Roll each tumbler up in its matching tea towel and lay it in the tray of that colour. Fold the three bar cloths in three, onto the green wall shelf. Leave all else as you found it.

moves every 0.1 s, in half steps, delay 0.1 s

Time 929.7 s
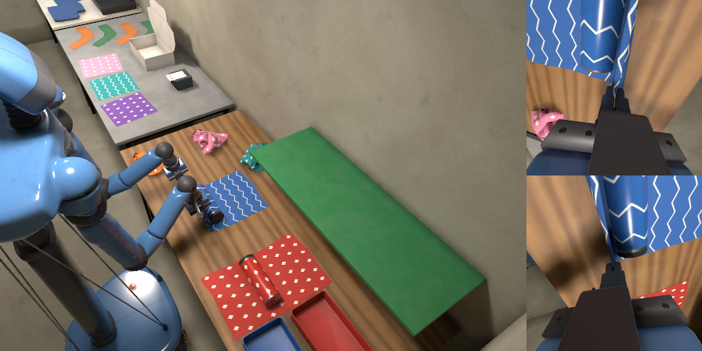C546 R448817493519597512582478552002e394795429 L418817540519597512418523448008e339796510

R541498524 L540496526499500502500
R535500520499500502500 L533498523
R528500516498500503500 L526500519498500503500
R525502516496502502500 L525502516
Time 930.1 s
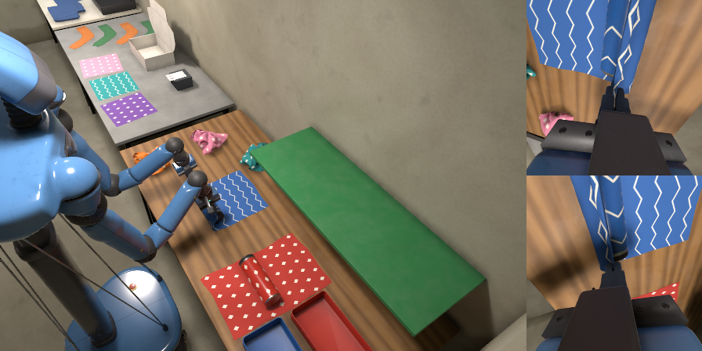C546 R456817498518598512583479552002e400793435 L427816546518598511417521448008e348793514

R524504515496500502500 L524504515500500504500
R525504513498500503500 L522506517498500506500
R525504513498500503500 L524504518
R525504513497500505500 L524504515498500503500
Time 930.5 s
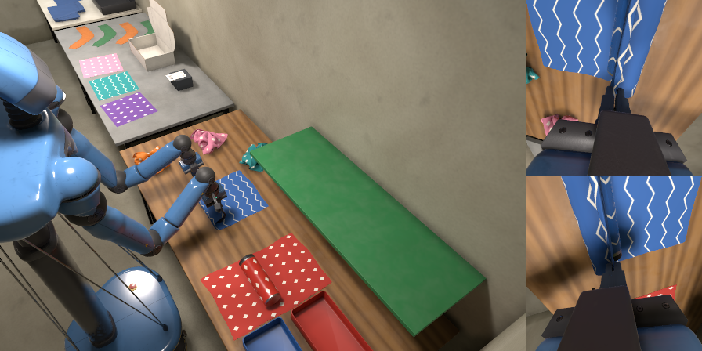C546 R462817502515598510583482552002e405790440 L432817549515598510417518448008e355791517

R523504512497500505500 L520504513498500503500
R520502510498500503500 L519502512498500503500
R518504509498500503500 L517502511497500505500
R518504509498500503500 L516502512
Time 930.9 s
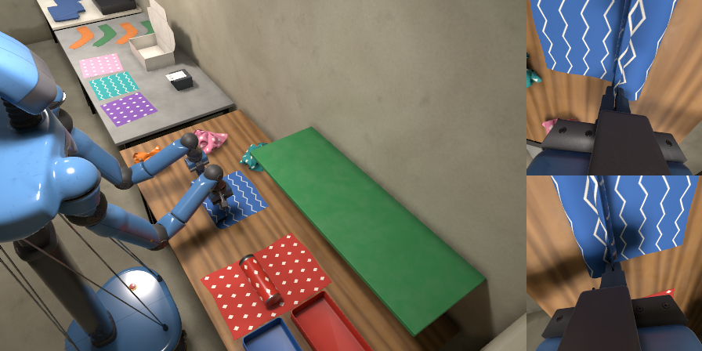C546 R467818505512599508584486553002e410787444 L437818552512599508416515447008e361788519

R517504511498500503500 L516504512498500503500
R517502511498502503500 L517504511497500505500
R516504508498502503500 L515504510
R513504506498500503500 L511504509499500502500
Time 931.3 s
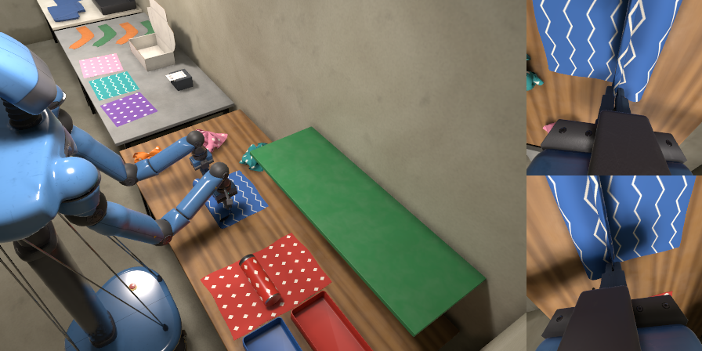C546 R471819508509599506584489553002e414784448 L441818555509599505416510447008e366785522

R509502504 L507502507499500502500
hold
hold
hold
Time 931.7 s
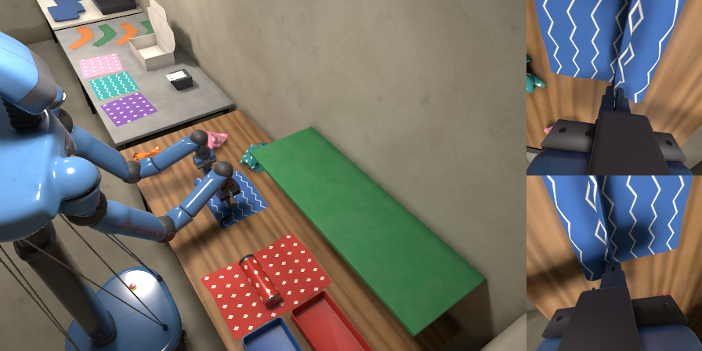C546 R473819509507600505584491553002e416783450 L443819556508600504416509447008e368784523

hold
L500500500
hold
R503502499497500501526 L501500503502500501521
R508500505 L507500507
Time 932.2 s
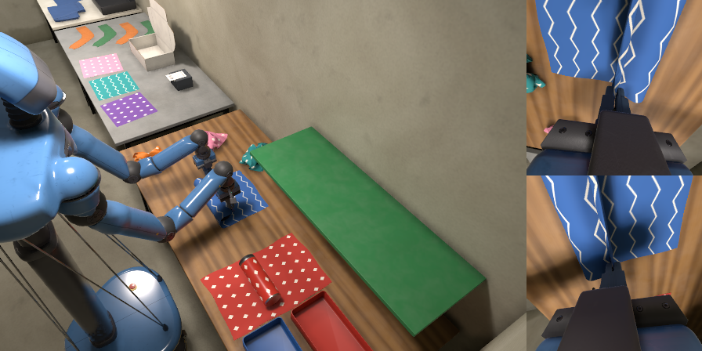C546 R473819509508600505584491553002e416783450 L443819556508600504416509447008e368784523

R513500509500500500540 L514500511500500500540
R520500510500500500540 L519500515
R520498513500500500540 L520500513500500500540
R520494513500500500526 L521494511500500500530
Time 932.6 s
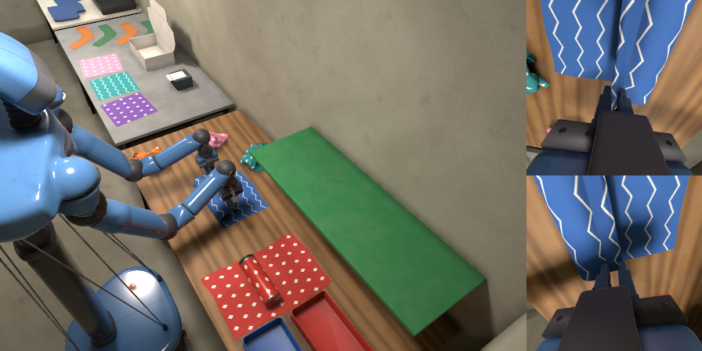C546 R476819510507600505584492553025e418780452 L446819558508600505416509447022e371782525

R517490511 L518488509
R512482508 L513482506
R507482504 L505482503
R502490501 L502490501
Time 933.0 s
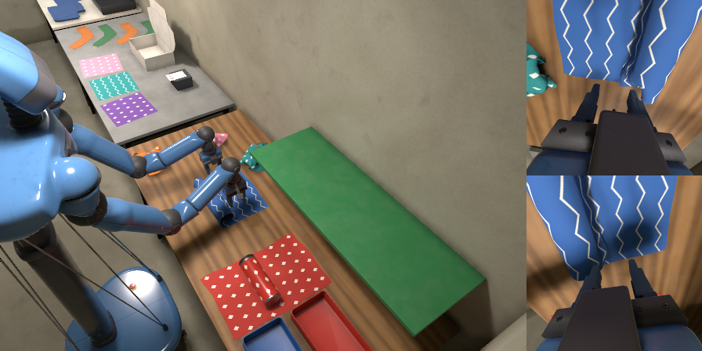C546 R480817513507600505584492553051e422777454 L450817560508600505416509447052e375779527

hold
hold
hold
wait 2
R493498500503508499503 L493498503
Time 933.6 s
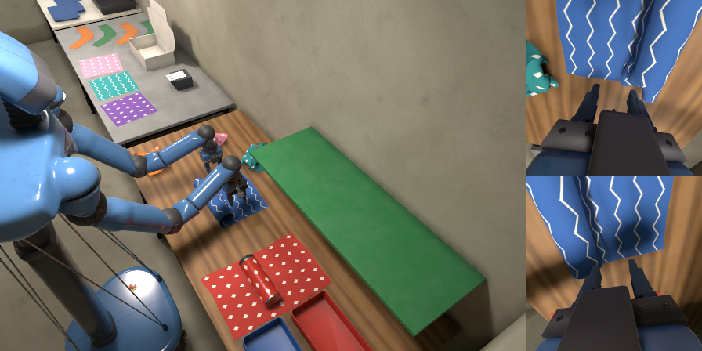C546 R480816513507600505584492553051e422777455 L450816561508600505416509447052e375778527

R486498500505516496507 L488496504501500498500
R478498500508522495500 L480496506
R476498501509526497512 L474496507502500497500
R473498502509530497500 L474496507
